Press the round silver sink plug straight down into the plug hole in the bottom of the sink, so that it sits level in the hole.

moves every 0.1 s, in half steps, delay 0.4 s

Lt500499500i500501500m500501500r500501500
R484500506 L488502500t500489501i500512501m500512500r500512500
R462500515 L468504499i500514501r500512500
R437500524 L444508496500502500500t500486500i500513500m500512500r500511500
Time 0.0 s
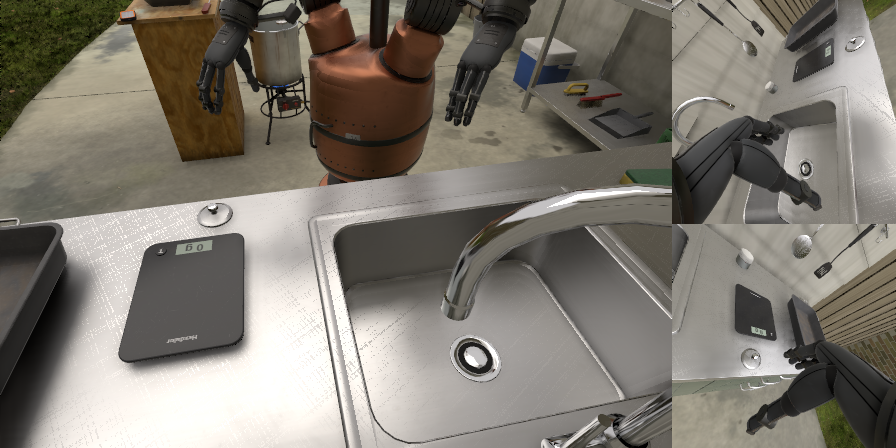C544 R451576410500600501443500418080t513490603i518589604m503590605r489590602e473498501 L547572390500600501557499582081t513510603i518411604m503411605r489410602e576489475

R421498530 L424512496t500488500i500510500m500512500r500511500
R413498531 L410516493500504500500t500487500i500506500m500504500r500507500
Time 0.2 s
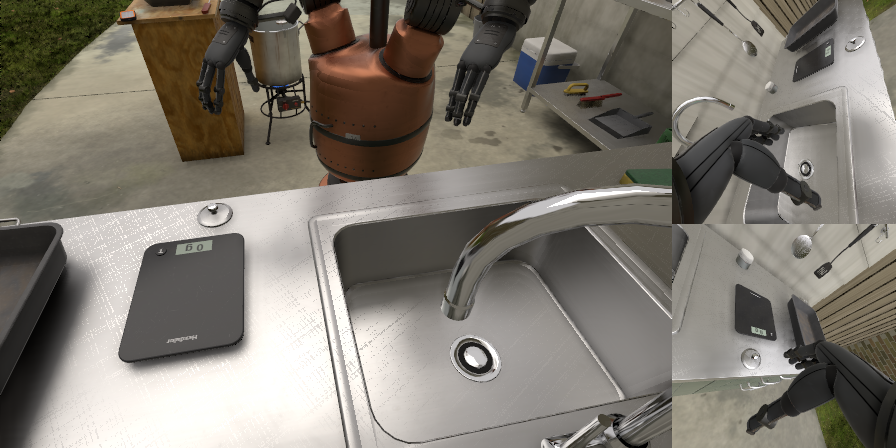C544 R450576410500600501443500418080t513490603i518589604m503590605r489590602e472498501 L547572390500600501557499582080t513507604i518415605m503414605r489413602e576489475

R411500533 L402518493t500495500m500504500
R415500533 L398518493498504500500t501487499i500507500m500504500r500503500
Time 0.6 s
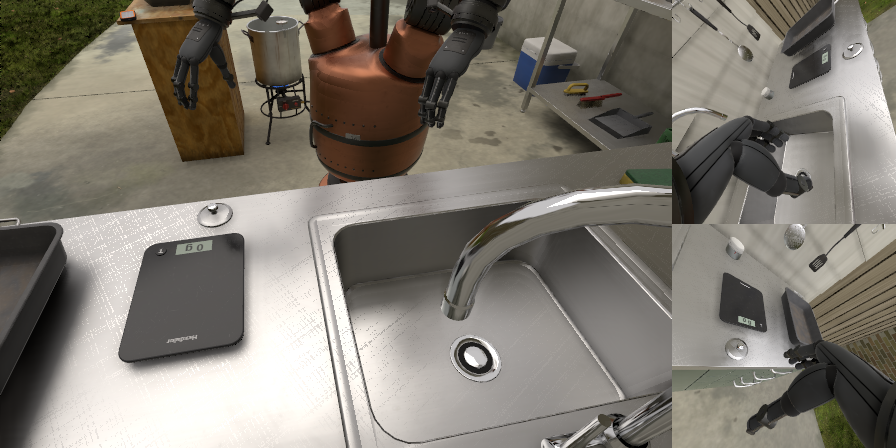C544 R434576416500600500443500418080t513490603i518589604m503590605r489590602e463497506 L531575389500600501558499581049t513491604i518430605m503429605r490428602e573490469

R453500517 L398522493500506502500t499511501
R474500509 L398522493500506500500
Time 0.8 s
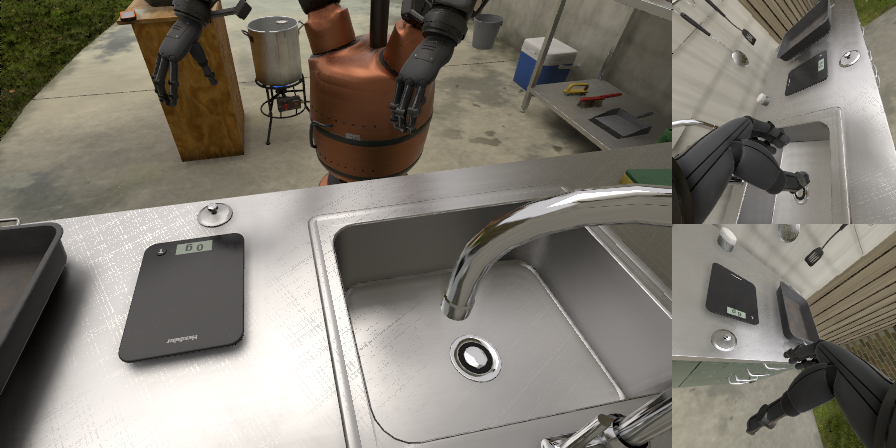C544 R427576419500600501443500418080t513490603i518589604m503590605r489590602e460497507 L523576388500600501559499581046t513488604i518431605m503429605r490429602e571491467

L398522493498506500500
R498498502 L398526495498506500500
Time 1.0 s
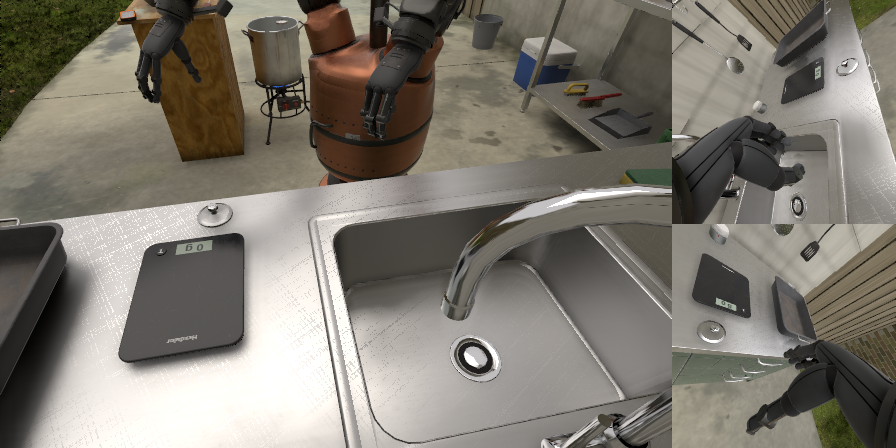C544 R417576423500600501443500418080t513490603i518589604m503590605r489590602e454498510 L509579388500600501561499579025t514475603i518440605m503434605r490430602e564493460

L400528495500504500500
L402528493500504500500
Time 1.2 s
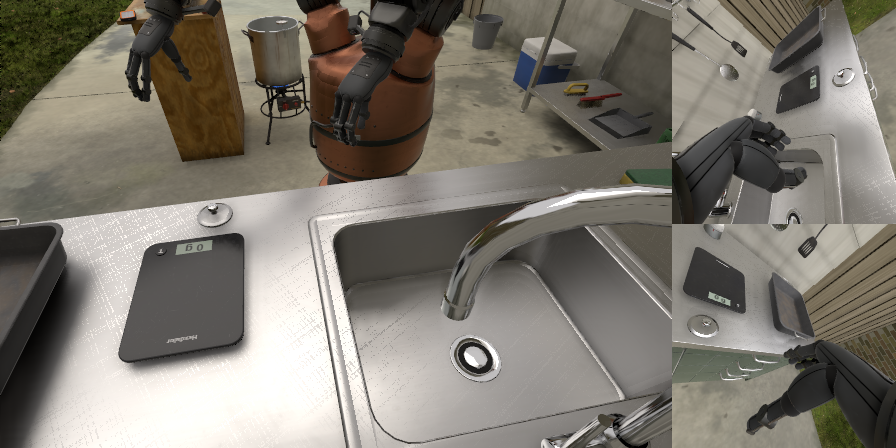C544 R414576424500600501443501418080t513490603i518589604m503590605r489590602e452498511 L498582387500600501563499578043t513488604i518432605m503432605r490431602e556495456

L402530493498506502500
L402534493498506502500
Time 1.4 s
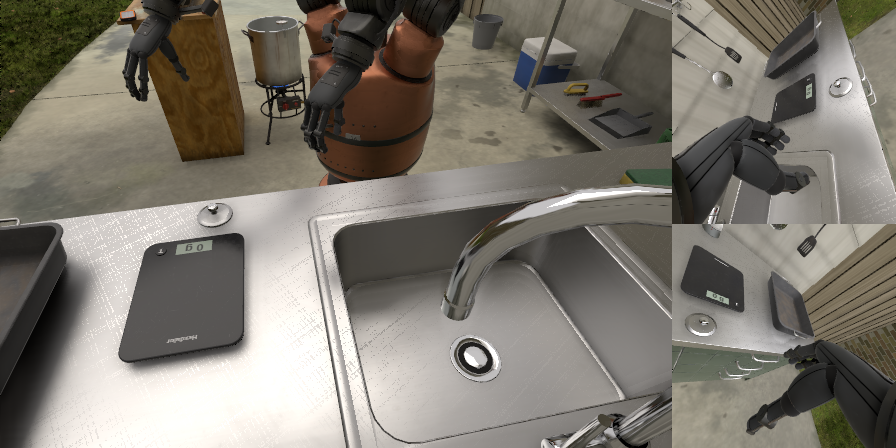C544 R414576424500600500443500418080t513490603i518589604m503590605r489590602e451498511 L486585386500600500565500576045t512489604i518431605m503432605r490431602e547497452

L404536493500504500500
L404540493500504500500
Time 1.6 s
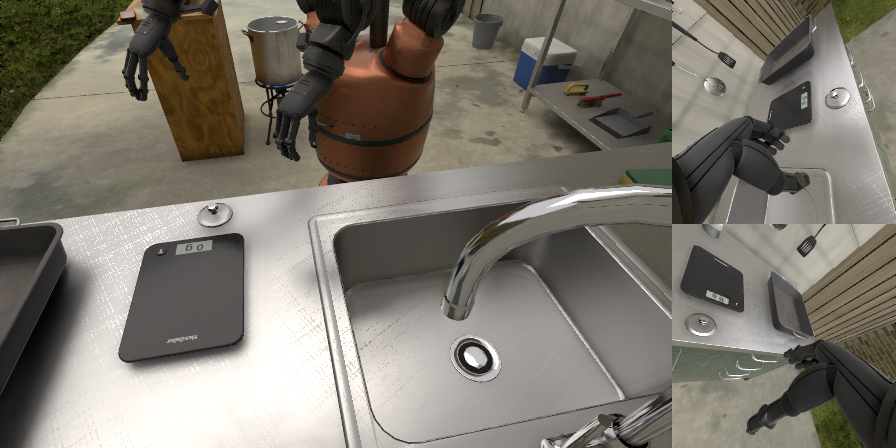C544 R414576424500600501443500418080t513490603i518589604m503590605r489590602e451498511 L476588386501600501566499575045t512490604i518431605m503432605r490431602e539501450

L406546495498504500500
L416548495498504502500
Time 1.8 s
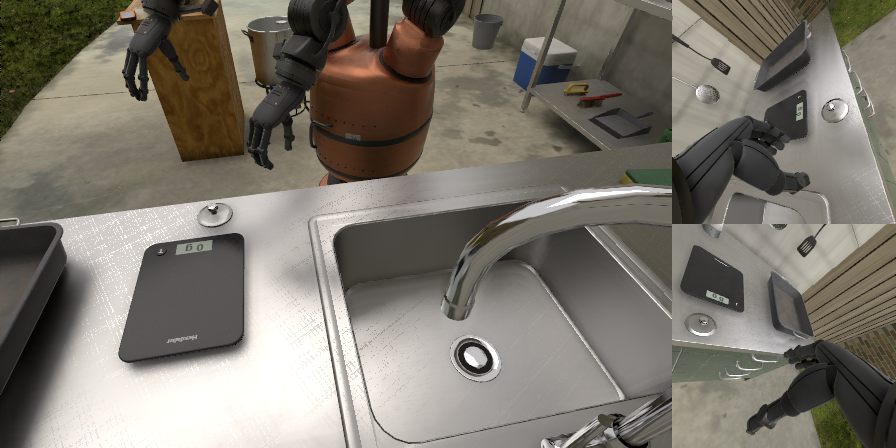C544 R414576424500600501443500418080t513490603i518589604m503590605r489590602e451498511 L468591385500600500567500574045t512490604i518431605m503432605r490431602e535503449

L428548496
L444542496
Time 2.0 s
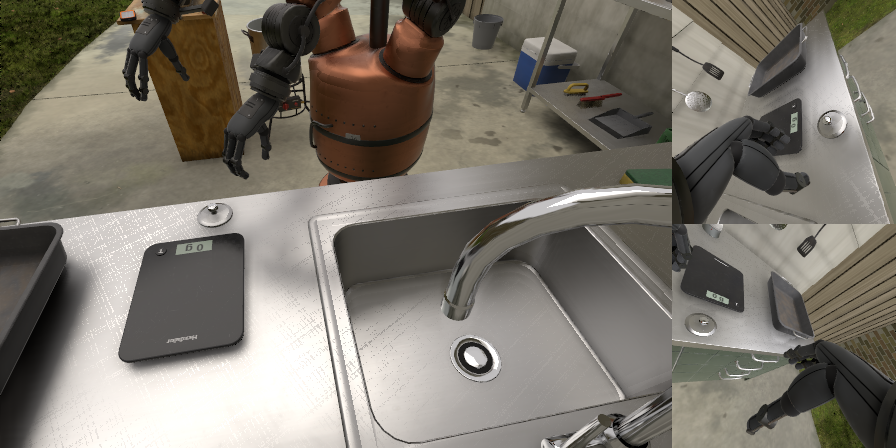C544 R414576424500600501443500418080t513490603i518589604m503590605r489590602e451498511 L454596384501600501569499573045t512490604i518431605m503432605r490431602e523511445

L458534499
L476522499
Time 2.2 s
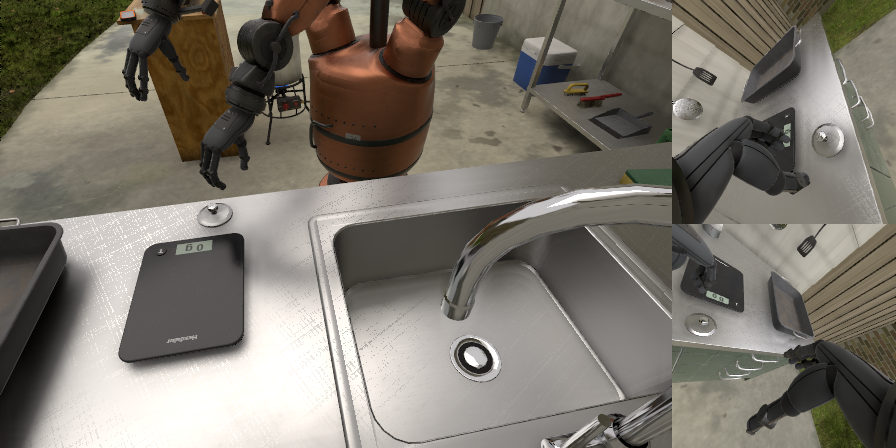C544 R414576424500600501443500418080t513490603i518589604m503590605r489590602e451498511 L445602384500600500570500572045t512490604i518431605m503432605r490431602e515518444

hold
hold
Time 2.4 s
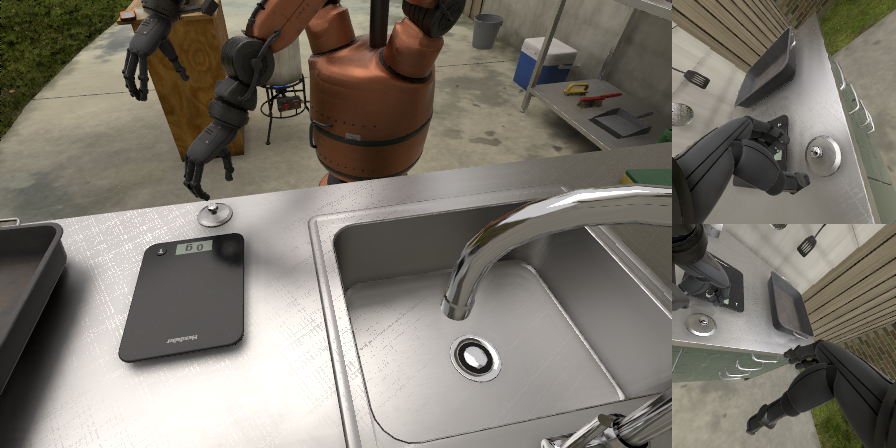C544 R414576424500600501443500418080t513490603i518589604m503590605r489590602e451498511 L438607383500600500570500571045t512490604i518431605m503432605r490431602e510525443

hold
hold
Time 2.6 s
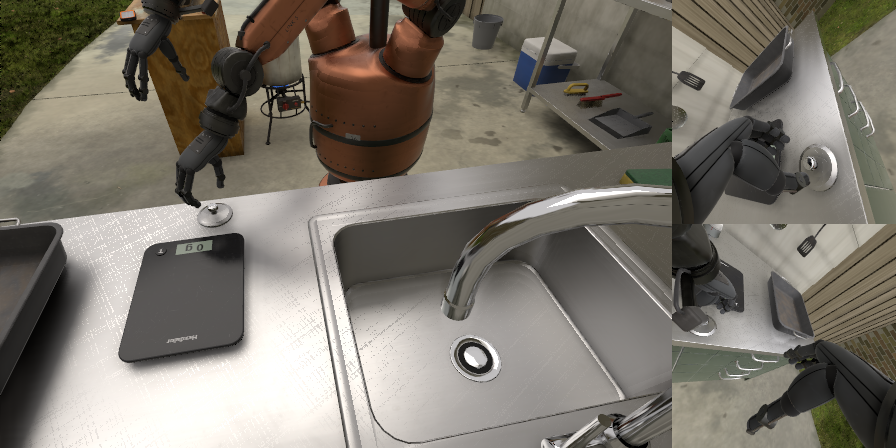C544 R414576424500600501443500418080t513490603i518589604m503590605r489590602e451498511 L436609383500600500570500571045t512490604i518431605m503432605r490431602e508527443

hold
L504512500t500494500i500505500m500505500r500505500
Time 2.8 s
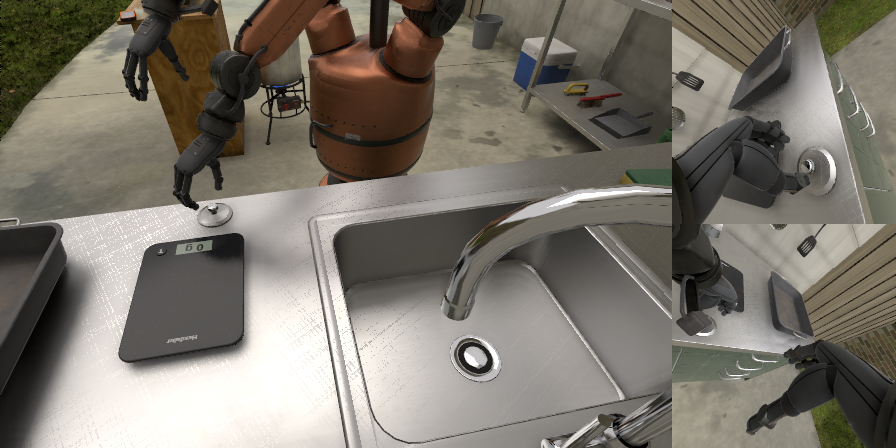C544 R414576424500600501443500418080t513490603i518589604m503590605r489590602e451498511 L435610383500600500570500571045t512490604i518431605m503432605r490431602e507528443

L508524500
L506530500i500505500m500505500r500505500
L504530500t500496500i500505500m500505500r500505500
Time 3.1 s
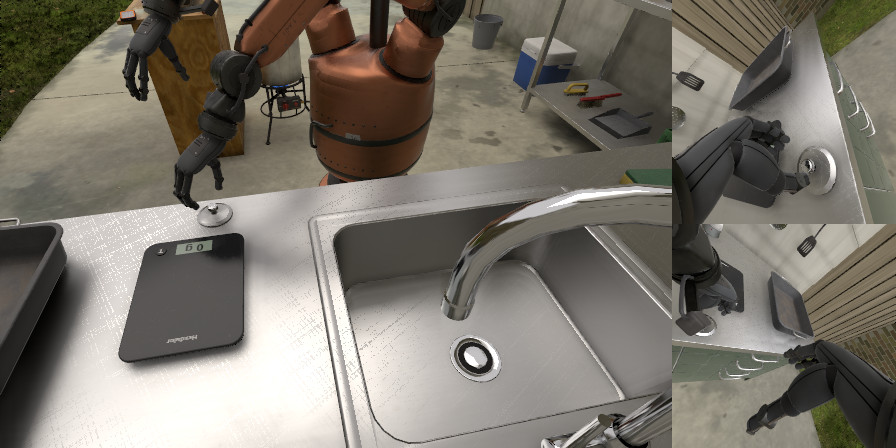C544 R414576424500600501443500418080t513490603i518589604m503590605r489590602e451498511 L435610383500600500570500571045t512490604i518431605m503432605r490431602e507528443

L502524500t500496500i500505500m500505500r500505500
L502514500t500496500i500505500m500505500r500505500
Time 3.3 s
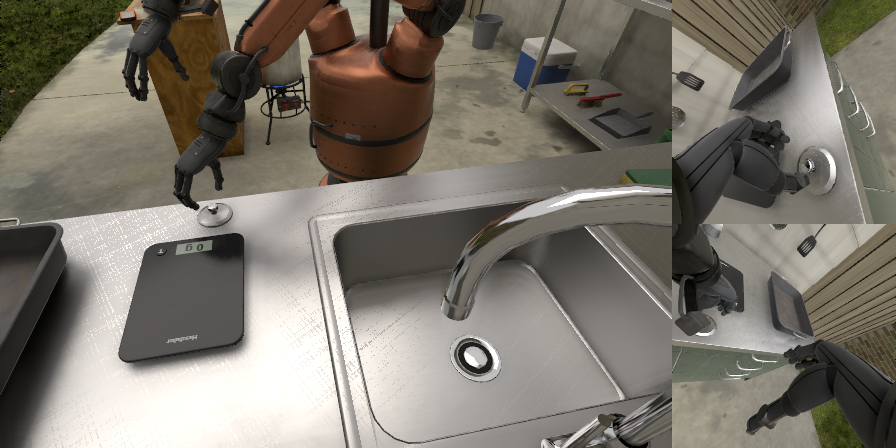C544 R414576424500600501443500418080t513490603i518589604m503590605r489590602e451498511 L435611383500600500570500571044t512489604i518432605m503433605r490432602e507528443

L500506500t500496500i500505500m500505500r500505500
Lt500496500i500506500m500505500r500505500
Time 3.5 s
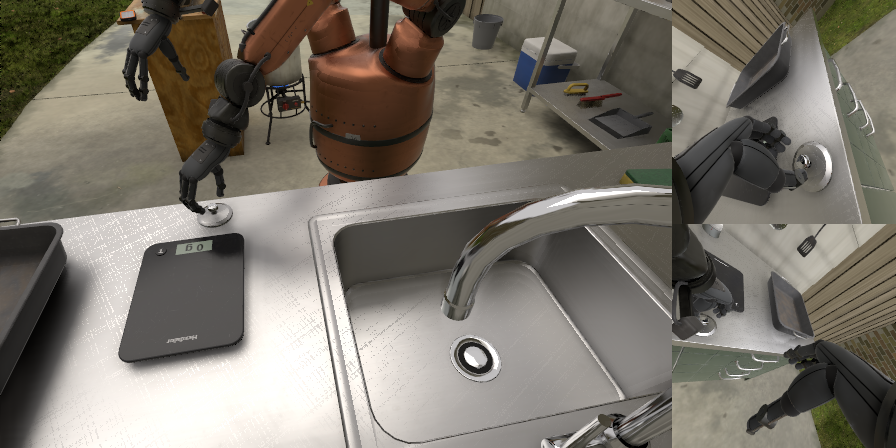C544 R414576424500600501443500418080t513490603i518589604m503590605r489590602e451498511 L436615383500600500570500571035t512484604i518437605m503437605r490436602e507531442

Lt500496500i500506500m500505500r500505500
Lt500496500i500506500m500505500r500505500
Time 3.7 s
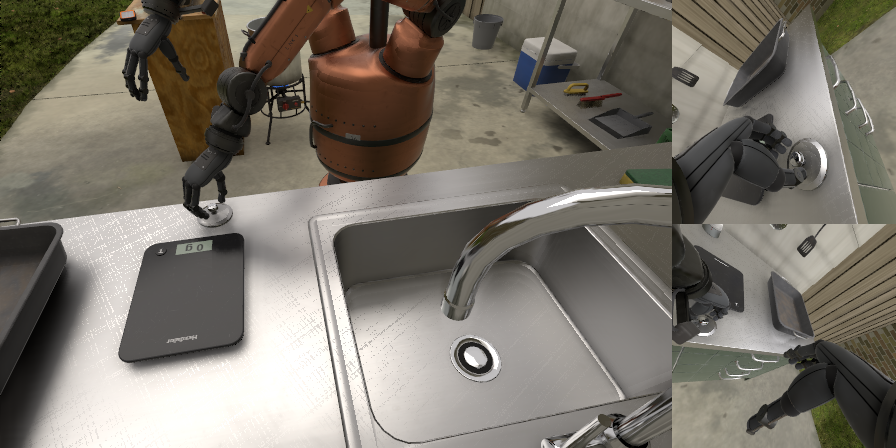C544 R414576424500600501443500418080t513490603i518589604m503590605r489590602e451498511 L436617383500600500570500571030t513483604i518439605m503440605r490438602e506531442

Lt500495500i500506500m500505500r500505500
Lt500501500i500501500m500505500r500505500
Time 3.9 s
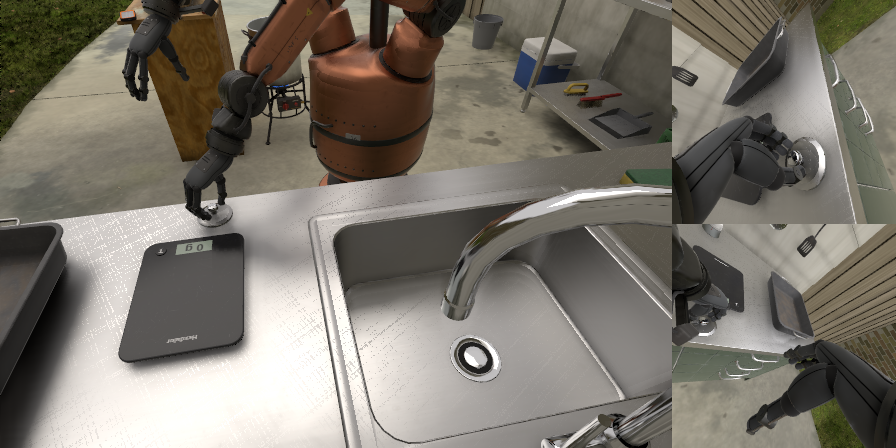C544 R414576424500600501443500418080t513490603i518589604m503590605r489590602e451498511 L437618383500600500570500571025t513480605i518442605m503443605r490441602e506532442

Lt500501500m500506500r500505500
Lt500497499i500502499m500502499r500506500
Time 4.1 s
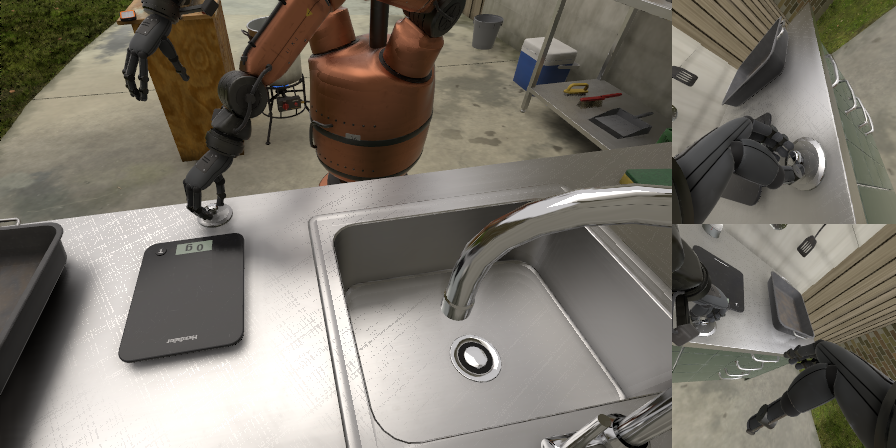C544 R414576424500600501443500418080t513490603i518589604m503590605r489590602e451498511 L436618383500600500570500571020t513478605i518446606m503446605r490444602e506532442

Lt501487497i500508498r500506500
Lt502480495i499511497m500502498
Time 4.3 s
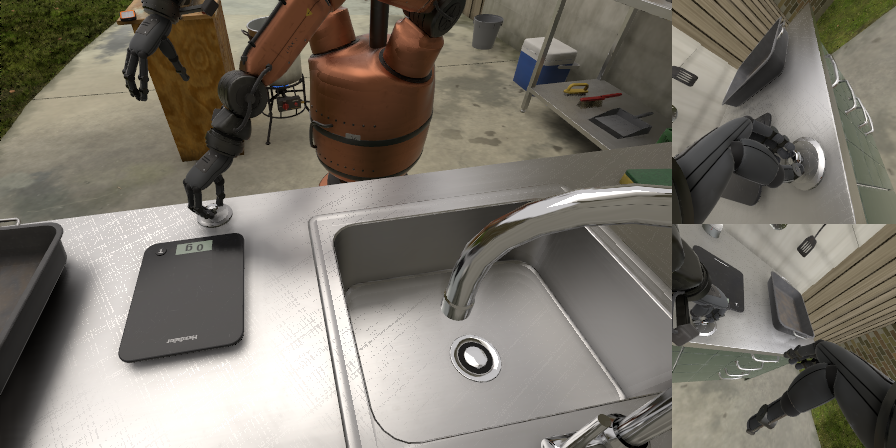C544 R414576424500600501443500418080t513490603i518589604m503590605r489590602e451498511 L436618383500600500570500571016t513477605i518448606m503449606r490448602e506532442

Lt502481494i499511496m500504498
Lt502483495i499512496m500505498
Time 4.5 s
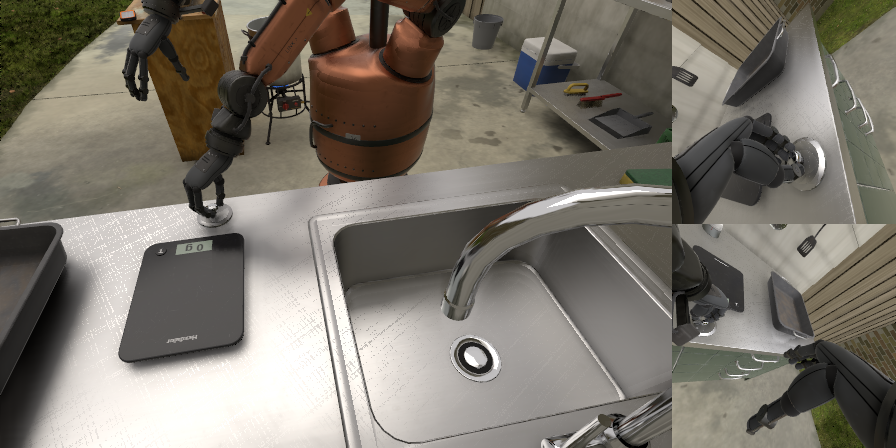C544 R414576424500600501443500418080t513490603i518589604m503590605r489590602e451498511 L436618383500600500570500571016t513479605i518448606m503452606r490451602e506532442

hold
Lt502483494i499513495m501506497
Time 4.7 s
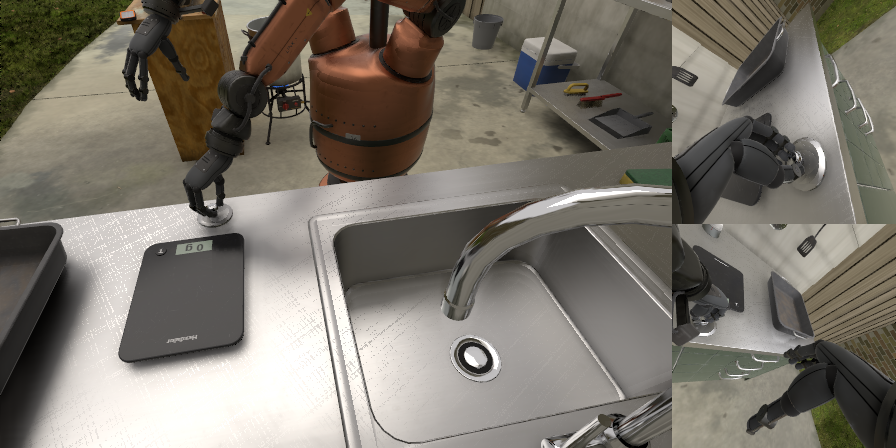C544 R414576424500600501443500418080t513490603i518589604m503590605r489590602e451498511 L436618383500600500570500571014t513476605i518449606m503451605r490455602e506532442

L502496500t502482494
L504482500i499513495
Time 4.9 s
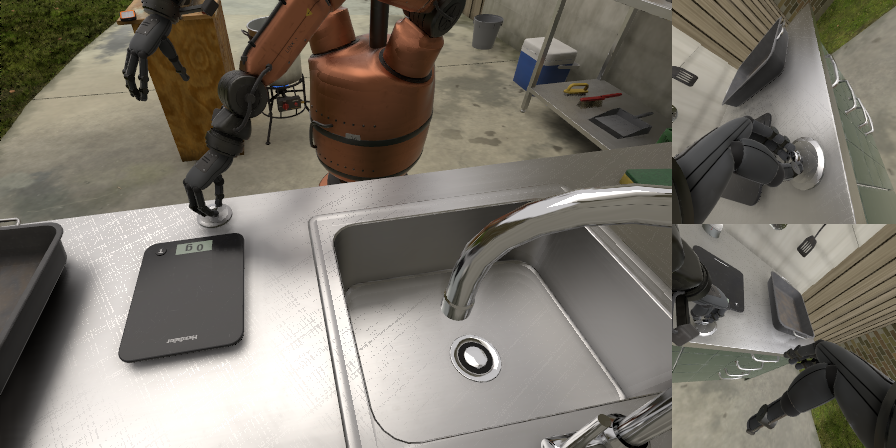C544 R414576424500600501443500418080t513490603i518589604m503590605r489590602e451498511 L436618383500600500570500571013t513475605i518449606m503451605r490456602e506532442

L508464498t502481494
L518446495500498500500t502480493i499514495
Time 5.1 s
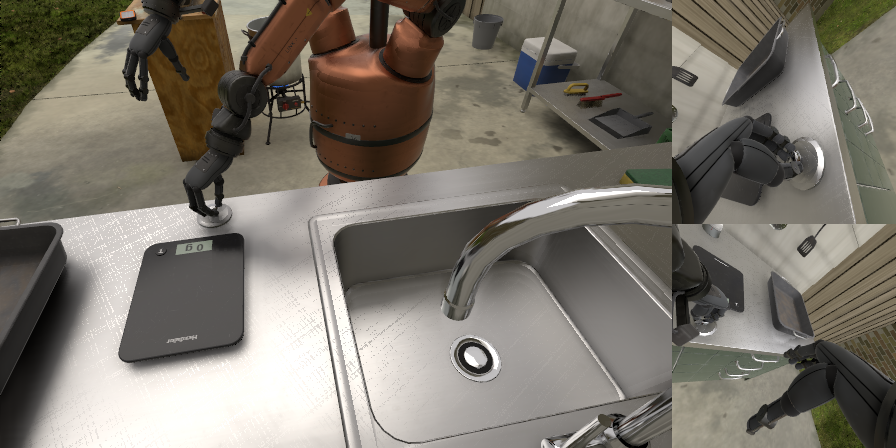C544 R414576424500600501443500418080t513490603i518589604m503590605r489590602e451498511 L436618383500600500570500571013t512475605i518449606m503451605r490456602e506532442

L534436485500496500500
L561448474500492500500
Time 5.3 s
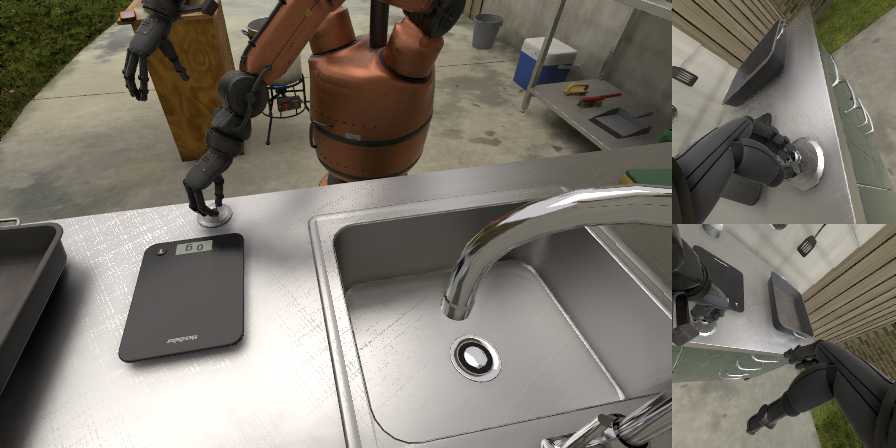C544 R414576424500600501443500418080t513490603i518589604m503590605r489590602e451498511 L437617383500600500570500571013t513475605i518449606m504451605r490457602e507531442

L585470465500486500500t502479493
L595488459500482498500i499515494m500506497
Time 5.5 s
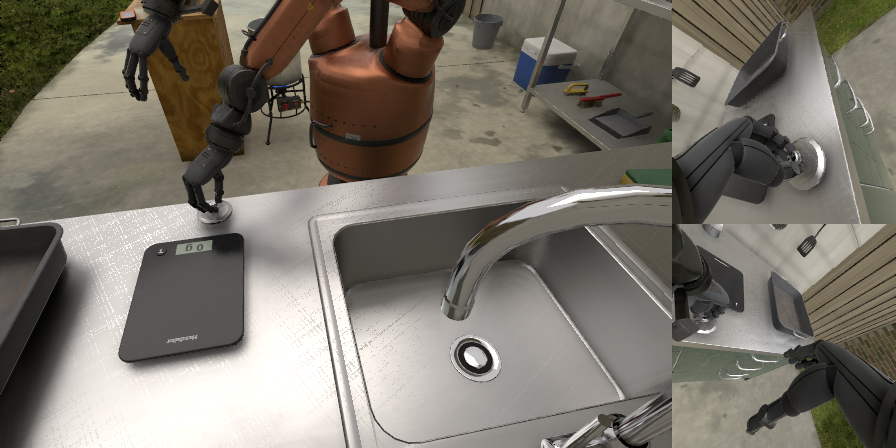C544 R414576424500600501443501418080t513490603i518589604m503590605r489590602e451498511 L437614383500600500570500571013t512475605i518449606m504451605r490457602e508529442

L597496459502482498500
L597498459502480500500t502479492i500516494m500507497
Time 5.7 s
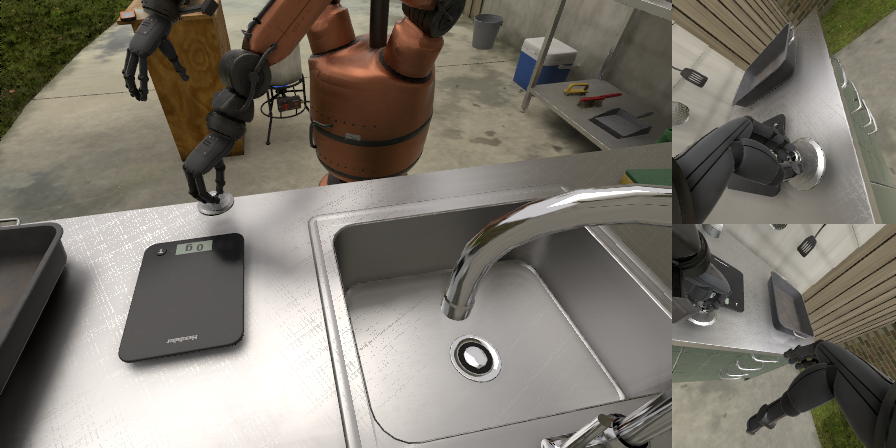C544 R414576424500600501443500418080t513490603i518589604m503590605r489590602e451498511 L442606380500600500569501573013t513475605i517449606m504451605r490457602e514522442

L597498459500478500500t502478492
L597498457500478500500
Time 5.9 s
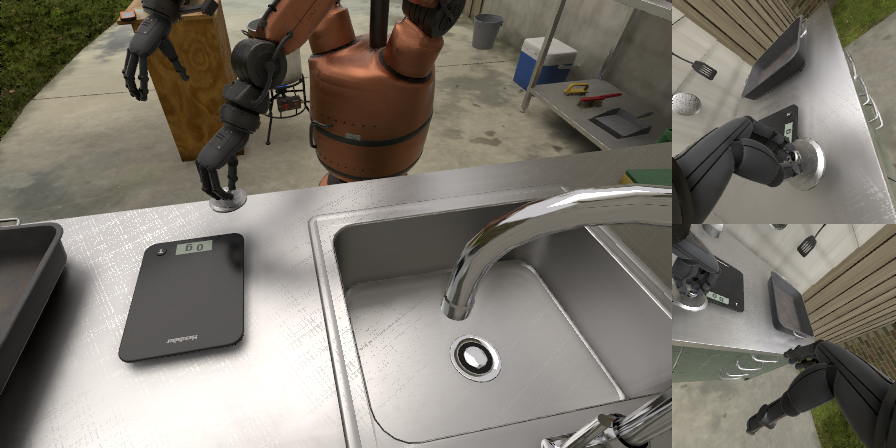C544 R414576424500600501443500418080t513490603i518589604m503590605r489590602e451498511 L452604376500600499564501577013t513475605i517449606m504451605r490457602e518519442

L597498457500476500500
L599500459500476500500
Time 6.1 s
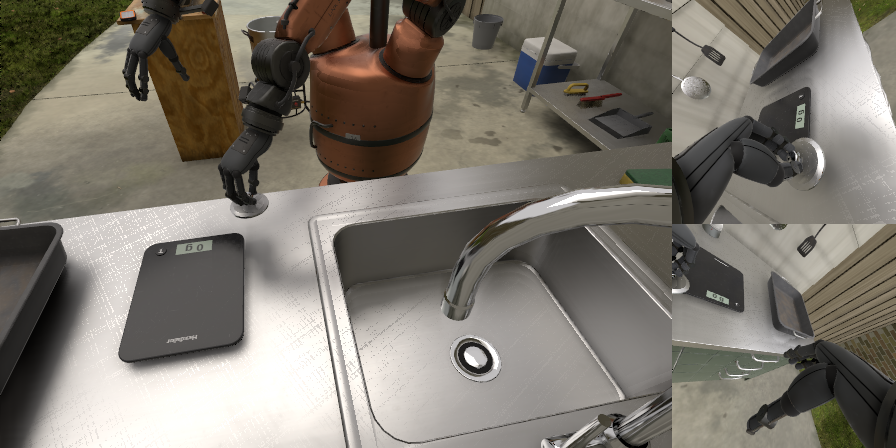C544 R414576424500600501443501418080t513490603i518589604m503590605r489590602e451498511 L463604371500600500559500581012t513475605i517449606m503451605r490457602e523517440

L597498459500476500500
L597498459500474500500
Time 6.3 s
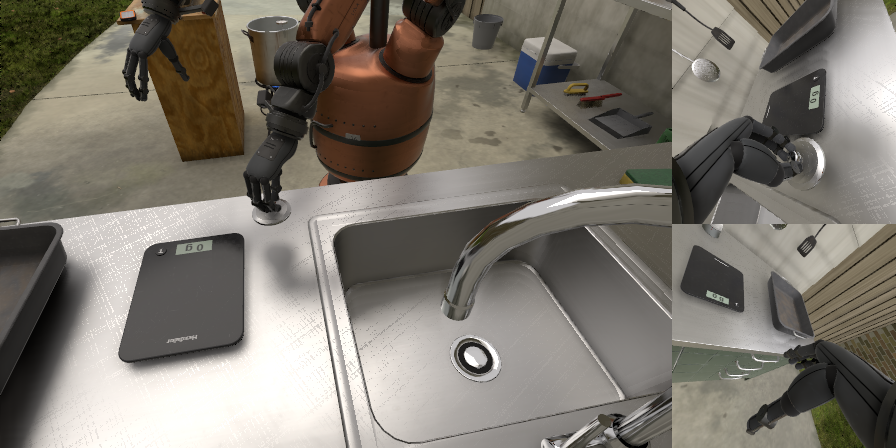C544 R414576424500600501443500418080t513490603i518589604m503590605r489590602e451498511 L473603367500600500551500586012t512475604i519449606m503451605r490457602e527515439

L597498459500474500500t504478492
L595498459498476498500
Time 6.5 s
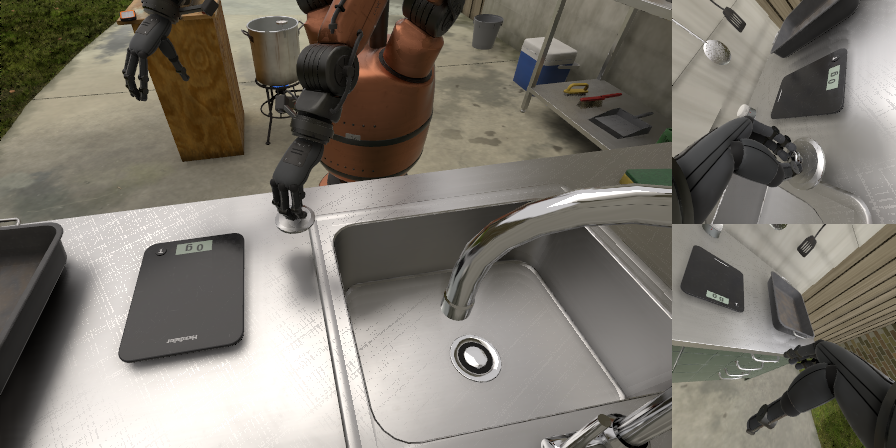C544 R414576424500600501443500418080t513490603i518589604m503590605r489590602e451498511 L484603362500600500543500590012t512475604i519450606m503451605r490457602e531515439

L597498457498476498500
L595498459500476500500
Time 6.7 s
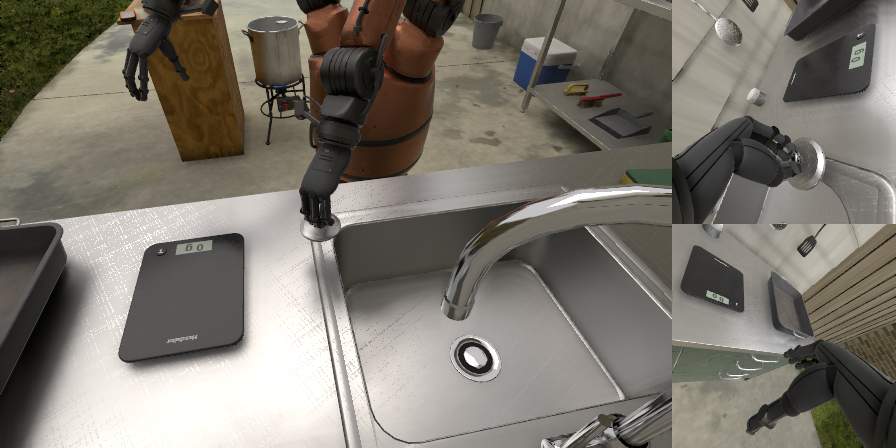C544 R414576424500600501443500418080t513490603i518589604m503590605r489590602e451498511 L494603357500600500535500594012t511475604i519450606m503451605r490457602e535514438

L597500459500478500500
L597506459500480500500
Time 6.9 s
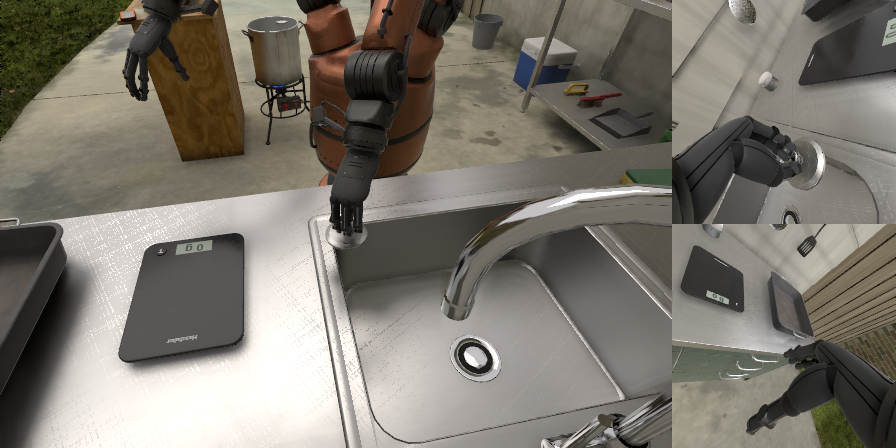C544 R414576424500600501443500418080t513490603i518589604m503590605r489590602e451498511 L505603353500600500526500597012t512475604i519450606m503451605r490457602e538515436

L595514459500480500500
L591526461500482500500
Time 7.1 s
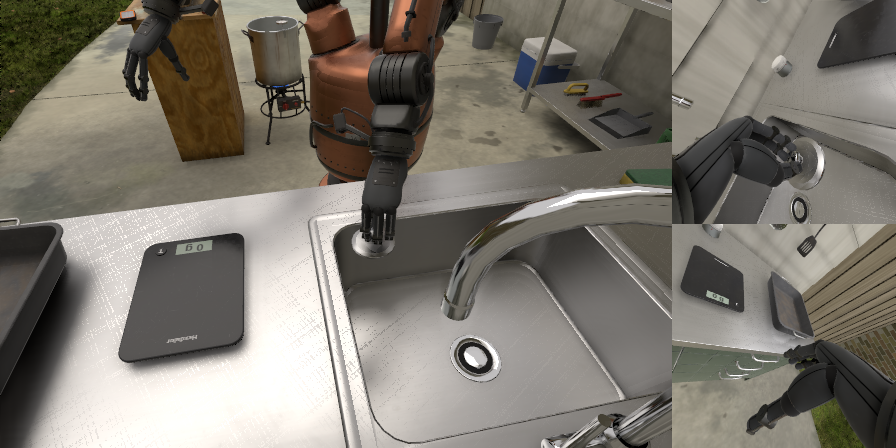C544 R414576424500600501443500418080t513490603i518589604m503590605r489590602e451498511 L516603348501600500517500599012t512475604i519450606m503451605r490457602e541516435

L587540463500484500500
L579556466498486500500t505478491i497516493
